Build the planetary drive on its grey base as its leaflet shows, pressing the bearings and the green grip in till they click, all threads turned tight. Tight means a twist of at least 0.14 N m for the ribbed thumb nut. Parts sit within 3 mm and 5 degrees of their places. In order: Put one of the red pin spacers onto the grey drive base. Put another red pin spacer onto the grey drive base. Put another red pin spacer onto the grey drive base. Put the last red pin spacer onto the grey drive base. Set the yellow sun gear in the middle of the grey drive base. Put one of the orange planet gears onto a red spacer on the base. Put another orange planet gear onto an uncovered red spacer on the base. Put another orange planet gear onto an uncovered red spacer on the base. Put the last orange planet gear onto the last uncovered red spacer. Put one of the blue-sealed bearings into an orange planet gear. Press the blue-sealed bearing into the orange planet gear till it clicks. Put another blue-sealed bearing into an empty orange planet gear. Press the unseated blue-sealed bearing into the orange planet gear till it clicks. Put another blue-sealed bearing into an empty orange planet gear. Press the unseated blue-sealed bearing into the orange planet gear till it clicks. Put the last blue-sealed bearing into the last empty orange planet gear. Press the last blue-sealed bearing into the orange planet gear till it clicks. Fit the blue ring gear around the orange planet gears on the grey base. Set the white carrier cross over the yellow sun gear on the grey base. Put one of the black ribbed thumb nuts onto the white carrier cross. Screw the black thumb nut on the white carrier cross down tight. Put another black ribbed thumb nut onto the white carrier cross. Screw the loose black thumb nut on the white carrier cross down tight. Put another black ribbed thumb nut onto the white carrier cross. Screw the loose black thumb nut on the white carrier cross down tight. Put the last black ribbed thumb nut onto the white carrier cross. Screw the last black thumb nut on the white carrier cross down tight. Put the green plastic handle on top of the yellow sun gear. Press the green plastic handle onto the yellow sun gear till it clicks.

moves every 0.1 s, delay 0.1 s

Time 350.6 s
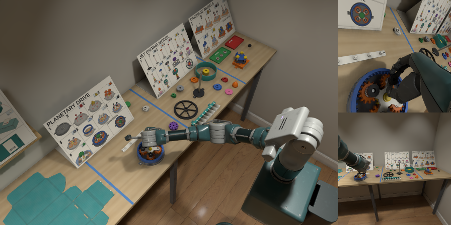C552 R473821454500600500493500600028t515526624i524569625m507569625r490540560l478540555e557767431

R502500499499445500500
R501500498499445500500r500500502l500500501e536490531
R501500498500447501500l500500501
R501499499500451501500r500500502l500500502
R501499499499455501500t500499501r500500503l501499503e510479518
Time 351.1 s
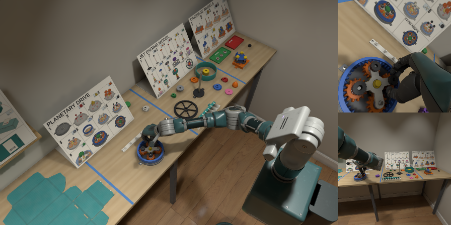C552 R474822454501600500418500557029t515525624i524569625m507569625r490540563l478540557e577764448

R500498500499459501500t500504500i500495500m500495500e500474516
R500498501499464501500t500510500
R500498501500466500500t500505500i500495500m500498500
R500498500500468501500t500504500i499500500m500501500
R501498499500472501500t500503499i499496499m500497499
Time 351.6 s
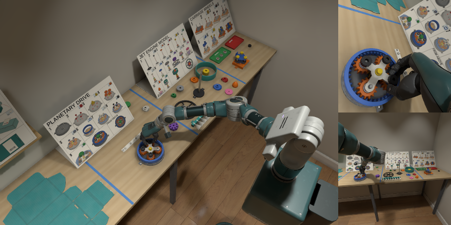C552 R474822455501600501402501482021t515530624i524566626m506566626r490540566l479539560e577755454

R501499498500483501500t502517494i498490497m499490496r500501498l500501498
R500499498500502500500t503527489i498483495m499484494r500500497l501500497
R501499498500518500500t502522492i498487496m499488496l501500497e506493507
R501499498500527500500t502522492i499487496m500489496r500500497l501500497
R502499498500531500500r500500497
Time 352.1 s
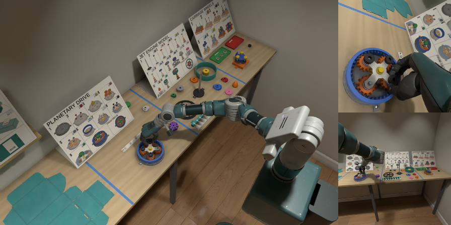C552 R474822455500600500403500474016t515533624i524564625m506564625r490540563l479539557e576754454

R501499498500533499500t503525489i498486495m500488494l500500498
R501500497500535499500t503528488i497485495m499485494r500500497l500500498
R501499497501537500500t504531486i497483494m499484493l500500498
R500499497501541500500r500501497l500501498
R500499497501546500500l500501498
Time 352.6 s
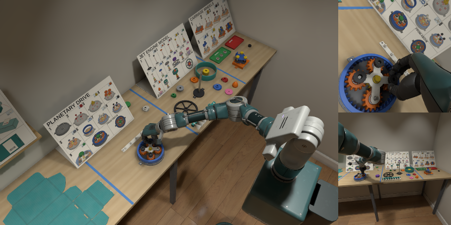C552 R474822454500600500406500535015t514534623i524564625m505564625r490540559l479539554e578755454

R499499497501549500500e474513478
R499499497500549500500r499501498l500501499
R499498498500549499500
R499498498500550499500
R499498498501542499500t511530486r500502499l500501499
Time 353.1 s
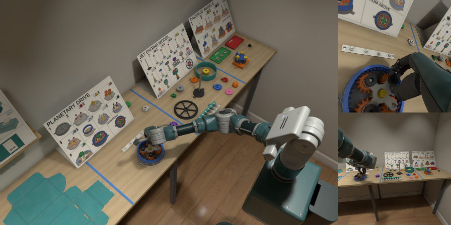C552 R474822454500600500475500597013t508534623i526563625m505563625r490541556l478541552e565762443

R500498497501530500500t515528487i495484494e472495477
R500498497500517500500t518527488m500486493
Rt518526489
hold
hold
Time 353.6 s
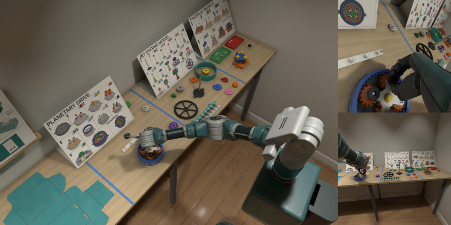C552 R474822454500600500513500599013t507535622i524563625m506562625r490543556l478542551e554761433

R500498498500507500500t518527488m500487494
R500498498500512500500
R499498498500514500500
R499498498500514500500
R499498498500509500500t519527488
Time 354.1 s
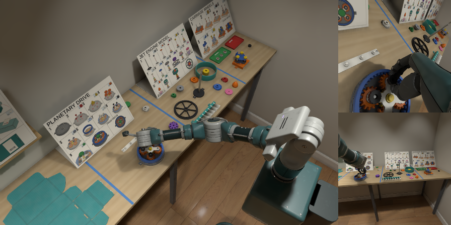C552 R474822454500600500528500596013t508535623i524563625m507563625r490543556l478542551e550761429

hold
R499498498500501500500t520527488
hold
R499498498500502500500t521527487
R499498498500507500500
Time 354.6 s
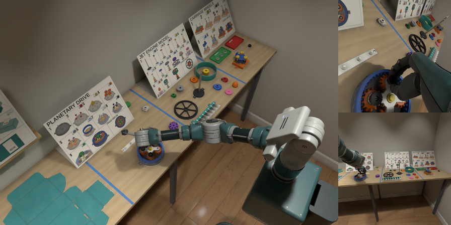C552 R474822454500600500533500594013t509535623i524563625m507562625r490543556l478542551e548760427

R499498498500512500500
R498498499500514500500t520528487i496482493
R498498499500514500500
R498498499500509501500
Rt520528486i497480492
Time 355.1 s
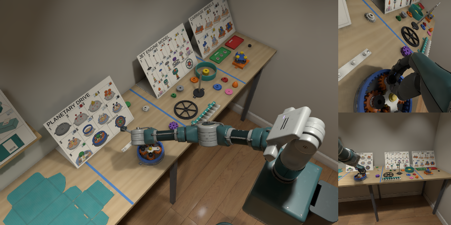C552 R474822454501600500551500586012t510535623i523564625m507559623r490543556l478542551e542757421

R497498500m499492496
hold
hold
R496498500500506500500
R496498501500512500500t519529486i498478491
R496497501501514501500
